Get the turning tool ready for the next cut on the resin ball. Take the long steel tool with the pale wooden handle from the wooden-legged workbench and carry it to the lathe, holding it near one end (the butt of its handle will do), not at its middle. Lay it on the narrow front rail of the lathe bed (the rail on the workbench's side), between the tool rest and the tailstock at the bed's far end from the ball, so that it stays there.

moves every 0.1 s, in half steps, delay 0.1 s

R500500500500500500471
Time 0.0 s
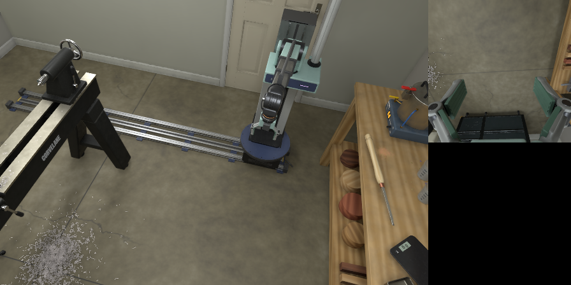C551 R578779488500600500597500474096e586729510

R510502502
R525506506
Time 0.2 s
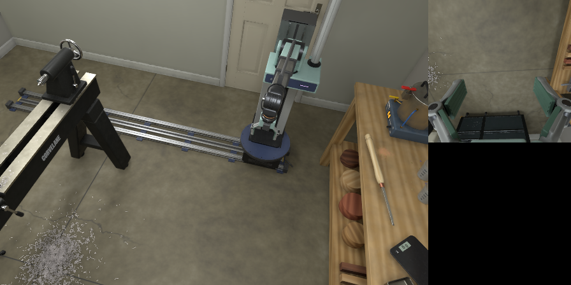C551 R578779488500600500597500474093e586729510

R552512514
R581520521498498501500
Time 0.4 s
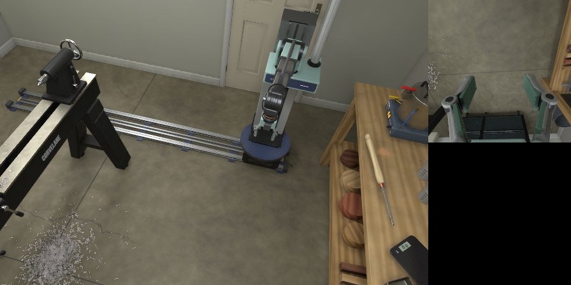C551 R581780488500600500597500474067e588730511

R608526530496496501500
R626530534496496501500
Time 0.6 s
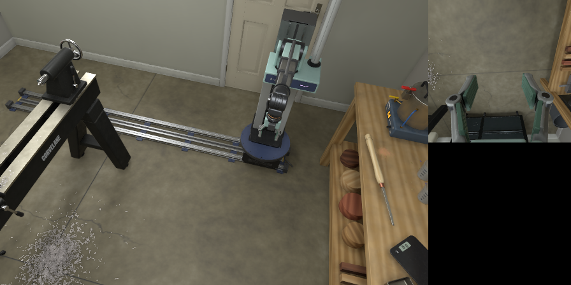C551 R588782490499600499597500475067e595732514

R633532535496496501500
R637532536496496501500
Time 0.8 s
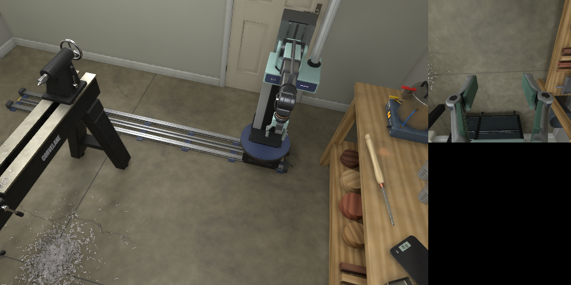C551 R599785493499600498597500476067e605734518

R639532537494494501500
R639532539494494501500
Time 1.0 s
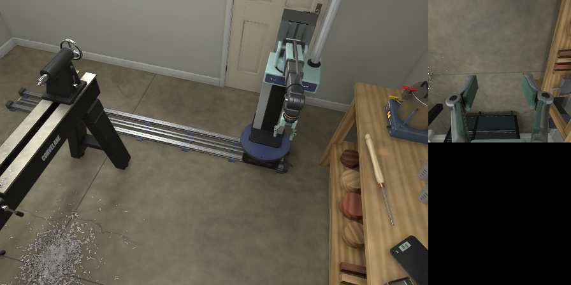C551 R610787496499600497597501477067e615737522

R641530539494494501500
R641530539494494501500
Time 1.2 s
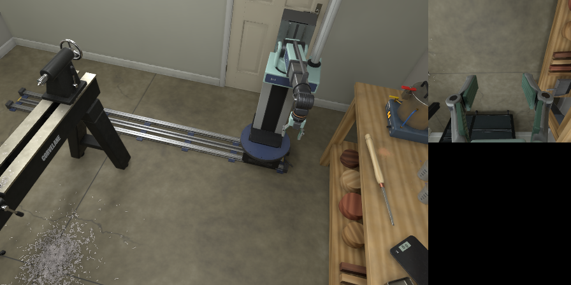C551 R621790499498600495598501479067e624739526

R641528537494494501500
R639528537494494501500
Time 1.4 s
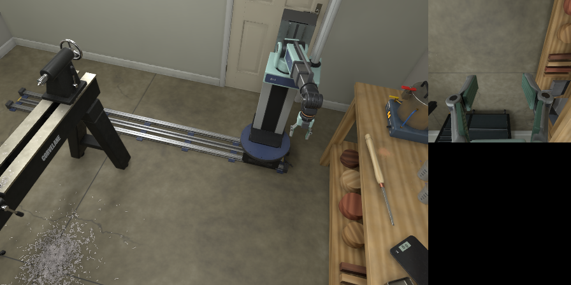C551 R632792502498600493598501481067e634741531

R639526537492494500500
R639526537492494498500
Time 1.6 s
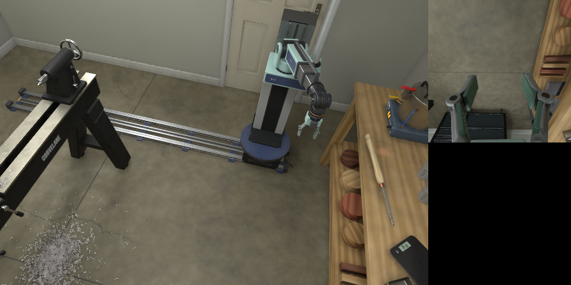C551 R643794505497600491598501482067e644743535

R641524537492494498500
R641524537494494499500
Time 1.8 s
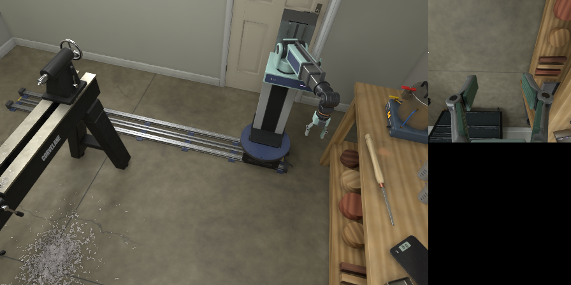C551 R655796508498599489599500484067e653745539

R641524537494492501500
R641522537494492501500
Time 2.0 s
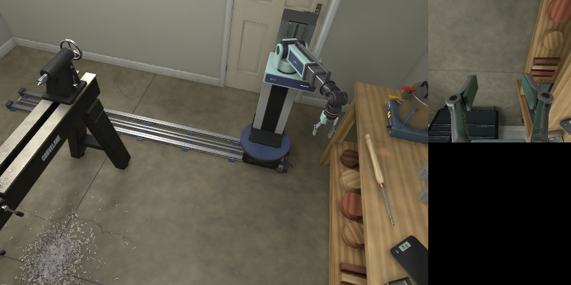C551 R666798511498599487599500486067e662747543

R641522537492494500500
R641522539492494498500
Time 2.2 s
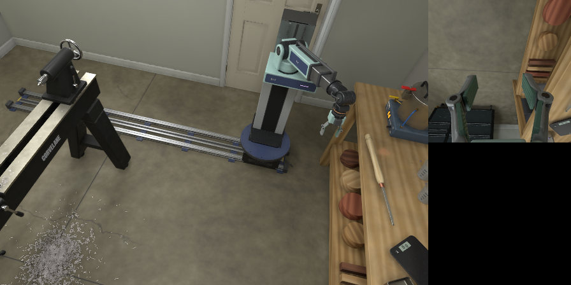C551 R677800514497599485599501488067e672749546

R641524539492494498500
R639528539494494499500
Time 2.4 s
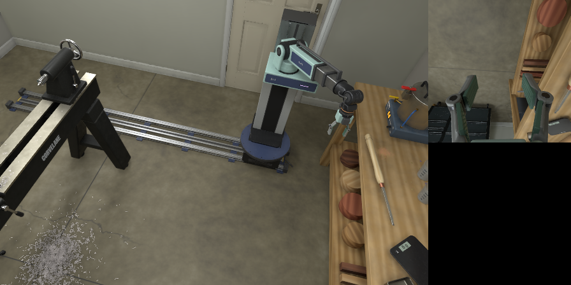C551 R688802517498598483599500489067e681750550

R639530537494494501500
R639534537
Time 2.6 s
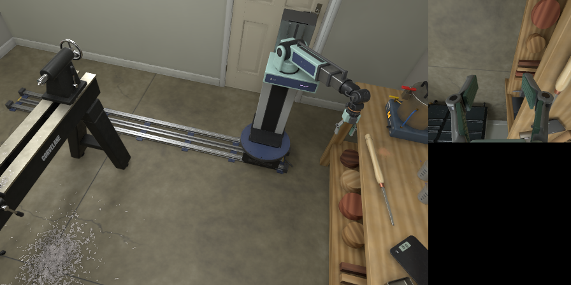C551 R700804520498598481600500491067e690753553

R639536537496496499500
R637540536496496499500
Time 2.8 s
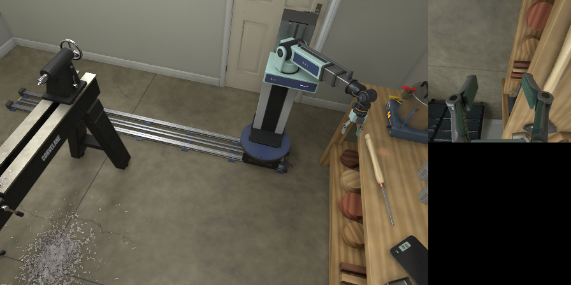C551 R711807523498598479600501492067e699755556

R635546536496496499500
R635550536
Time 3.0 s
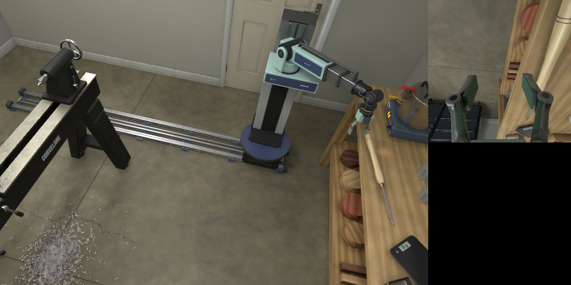C551 R722810526498598478600501493067e709758559

R630554535
R622554533
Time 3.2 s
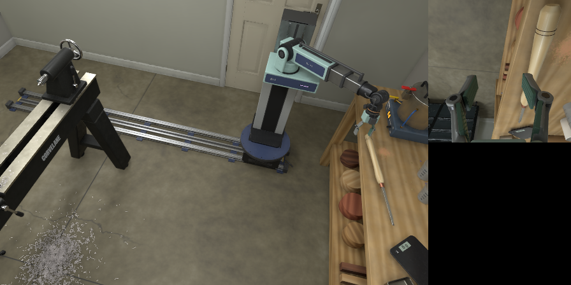C551 R732814529498597478600501493067e718761561

R602550528
R579540523
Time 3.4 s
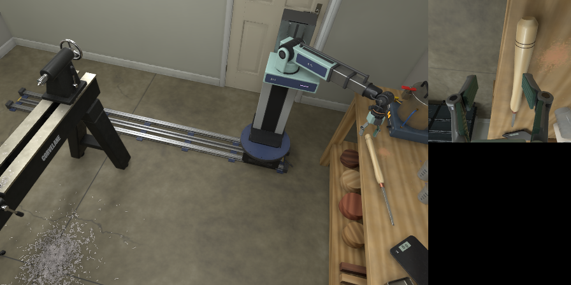C551 R741819531498597478600501493067e726765563

R550526514
R527514508
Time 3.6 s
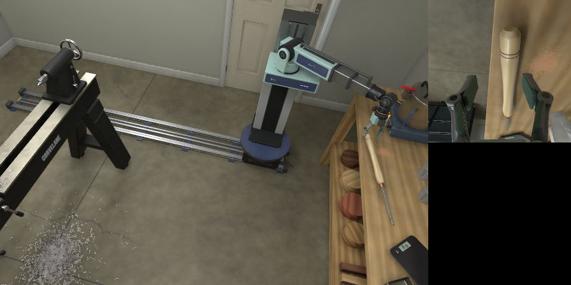C551 R747822533498597478600501493067e730767564

hold
hold
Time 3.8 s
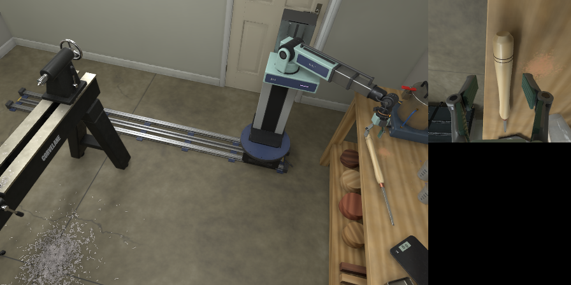C551 R748822533498597478600500493067e731768564

hold
R500508490
R502520476498498500500
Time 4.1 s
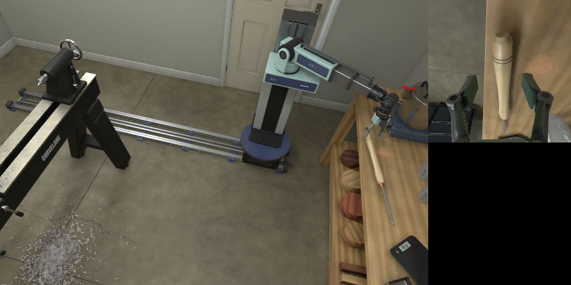C551 R748822533498597478600500493067e731768564

R504542458496498499500
R505560444494498501500
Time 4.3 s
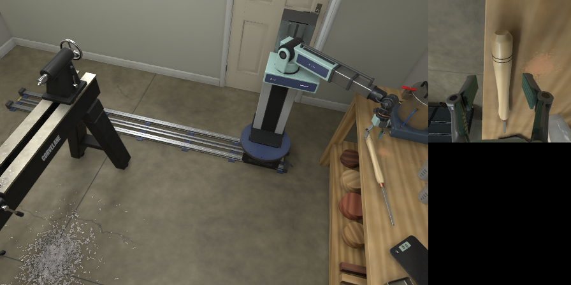C551 R748825531499597477600500494067e732770562

R505570446
R503568453496500499500
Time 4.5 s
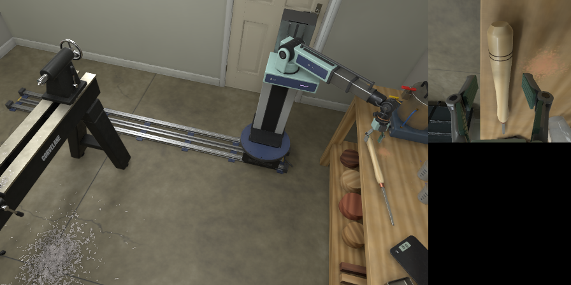C551 R748830526498597475600500494067e732775558

R501560467
R499546479498500500500
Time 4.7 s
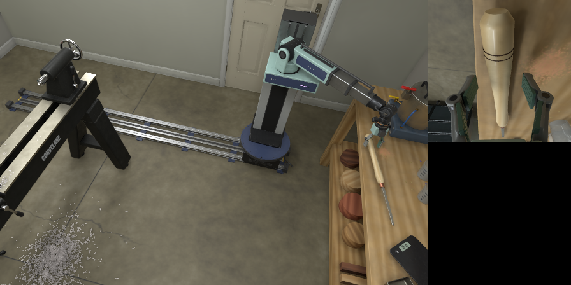C551 R749835523499597475600500494067e733779556

R499530487
hold
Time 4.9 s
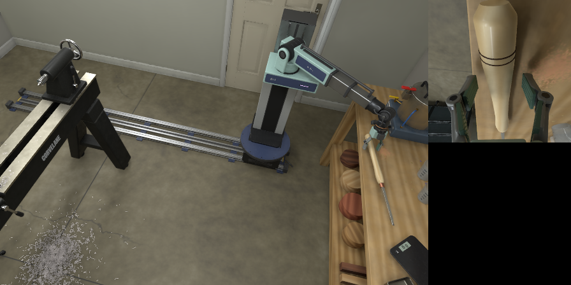C551 R749839521499597474600500494067e733782555

hold
hold
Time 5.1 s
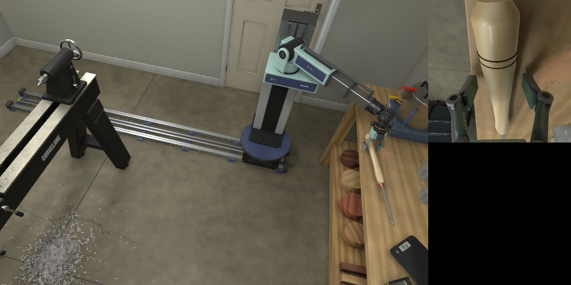C551 R748839521499597474600500494067e733783554

hold
R500500500500500500460
R500500500500500500460
R500500500500500500460
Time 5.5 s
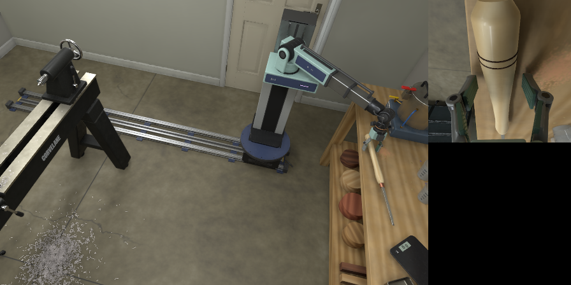C551 R748839521499597474600500494067e733783554

R500500500500500500460
R500500500500500500460
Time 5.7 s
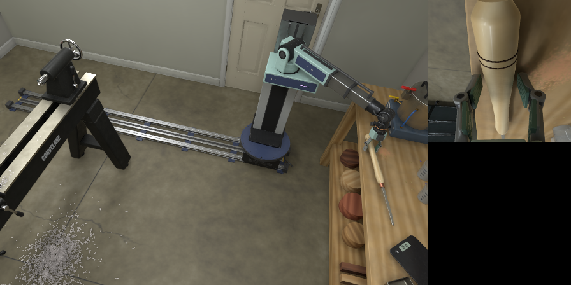C551 R748839521499597474600500494031e733783554

R500500500500500500490
R500500500500500500490
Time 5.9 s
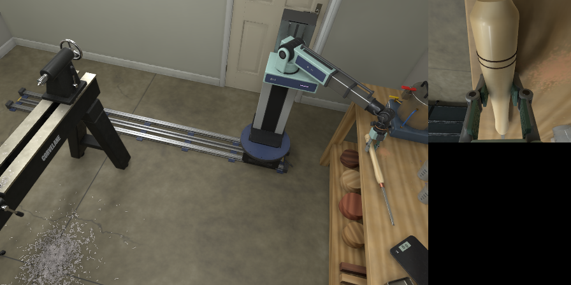C551 R748839521499597474600500494030e733783554

R500500500500500500490
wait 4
R500484498494500501500
R501464496487500501500
R500426492475500500500
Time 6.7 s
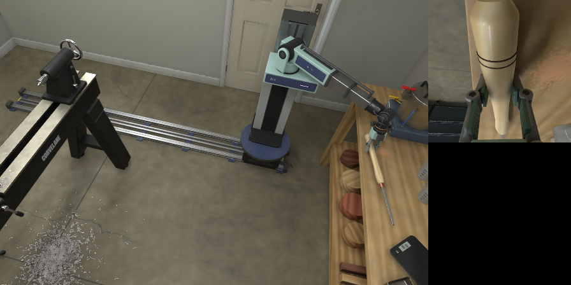C551 R748839521498597474600500494031e733781555

R499394485467500502500
R499366477463500501500
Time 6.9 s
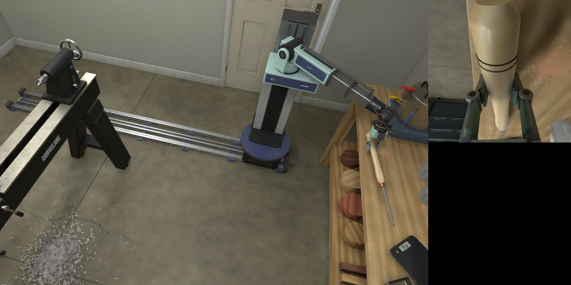C551 R749833520498595468600500494031e733776558

R499356469467500502500
R499358463473500502500
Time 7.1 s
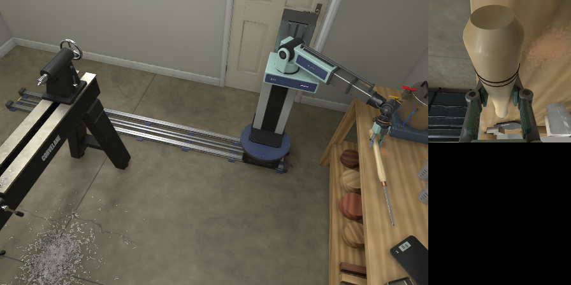C551 R748822518498591459600500494031e733769561

R497368458479500501500
R496382458485500501500
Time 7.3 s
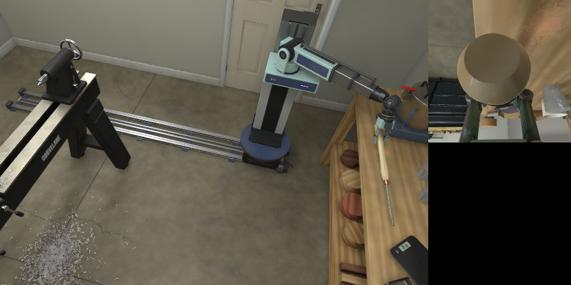C551 R748811515497588452600500494031e733761560

R494394457
R479400456
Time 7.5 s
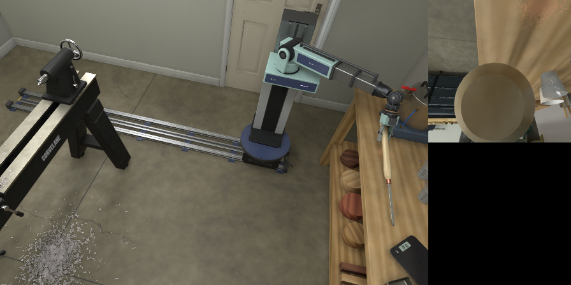C551 R748802512497586449600500494031e733754558

R460404454
R422420455
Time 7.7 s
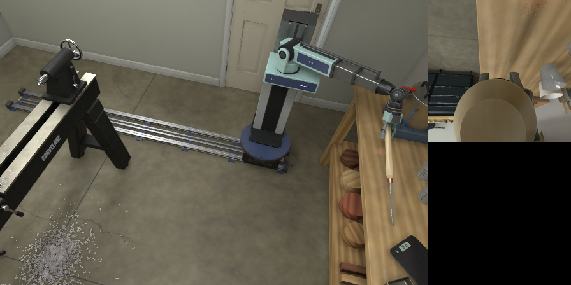C551 R747794509498588452600500494031e731747554

R387442467
R361468478
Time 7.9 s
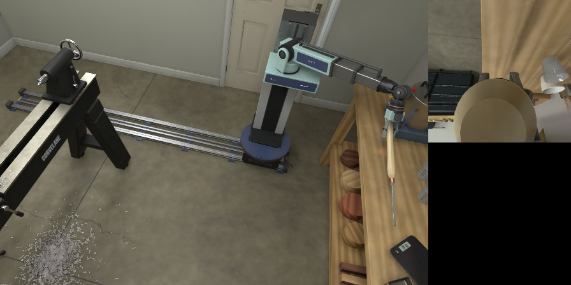C551 R741788505498587451600499495030e724743551

R348486483491504502500
R347494487491506502500
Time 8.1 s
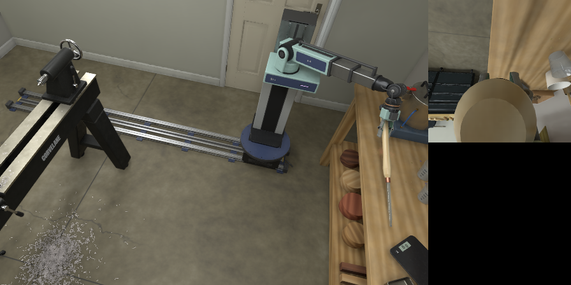C551 R730786503498587451600499495030e714742551

R347498487
R345496488493506503500
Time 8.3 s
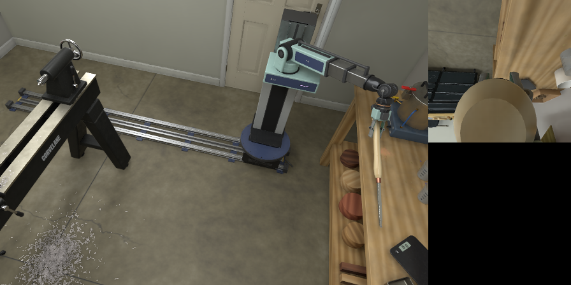C551 R717786502497587451600499493030e704742551

R345498488
R345498488493506503500
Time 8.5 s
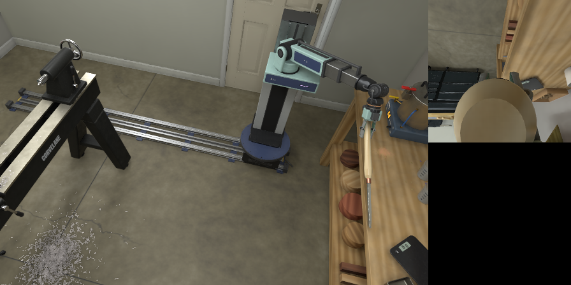C551 R705786501497587451600499493030e693742550

R347498489491506502500
R347498487491506502500
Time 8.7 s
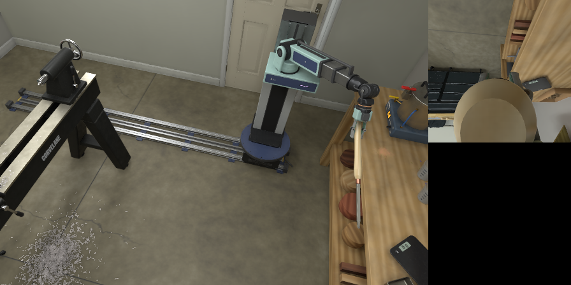C551 R693786500496587451600499492030e683742550

R345498488491508502500
R345496488
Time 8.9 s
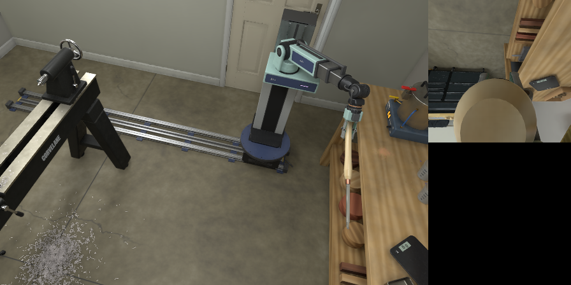C551 R681786498496587451600499490030e673743549

R345496488493508503500
R347496489
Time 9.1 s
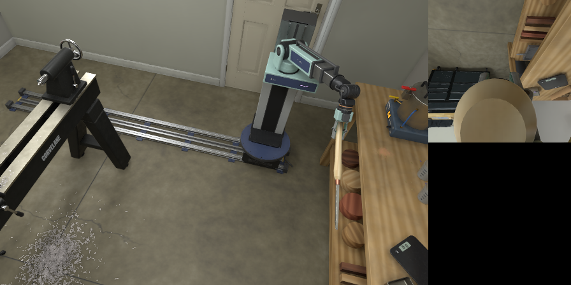C551 R668786497495587451599499489030e663743549

R347498487493508503500
R345498486491508502500
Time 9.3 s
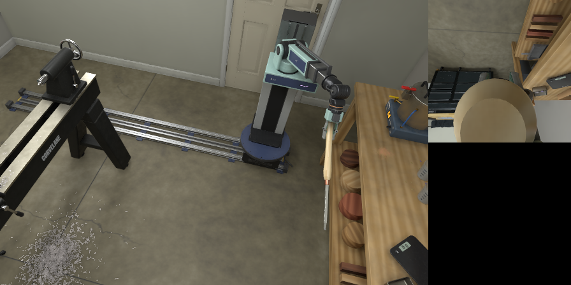C551 R656786496495587451599499488030e653743548

R345498488491508502500
R345496488491508502500
